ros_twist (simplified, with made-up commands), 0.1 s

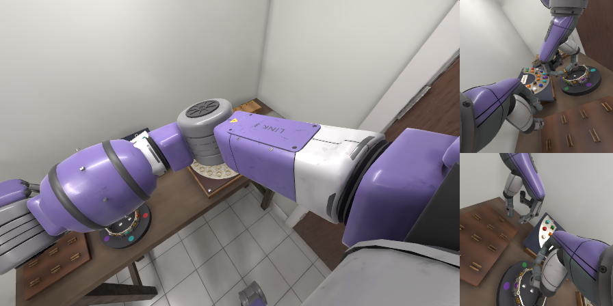R 454 137 67, 0 -15 -99, 100 0 0, 0, tips 17 36 106, 19 54 107, 6 44 65, -11 42 58. L 538 245 74, 7 -19 -98, -31 93 -20, 16, tips 15 -31 124, 24 -61 125, 6 -62 125, -10 -40 66. Base. Head -34 52. Camera 149 -42 507, 51 -34 -79, -56 -83 0

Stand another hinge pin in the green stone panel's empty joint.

right_twist: {linear: {x: 0.000, y: 0.000, z: 0.000}, angular: {x: 0.00, y: 0.00, z: 0.00}}
right_gripper: {position: 0.000}
right_thumb: {thumb_x: 0.000, thumb_y: 0.000, thumb_z: 0.000}
right_index: {index_x: 0.000, index_y: 0.000, index_z: 0.000}
right_middle: {middle_x: 0.000, middle_y: 0.000, middle_z: 0.000}
right_ring: {ring_x: 0.000, ring_y: 0.000, ring_z: 0.000}
left_twist: {linear: {x: 0.000, y: 0.000, z: 0.000}, angular: {x: 0.00, y: 0.00, z: 0.00}}
left_gripper: {position: 0.016}
left_thumb: {thumb_x: 0.000, thumb_y: 0.000, thumb_z: 0.000}
left_index: {index_x: 0.000, index_y: 0.000, index_z: 0.000}
left_middle: {middle_x: 0.000, middle_y: 0.000, middle_z: 0.000}
left_ring: {ring_x: 0.000, ring_y: 0.000, ring_z: 0.000}
cmd_vel: {linear: {x: 0.000, y: 0.000}, angular: {z: 0.00}}
head: {pan: 0.00, tilt: 0.00}
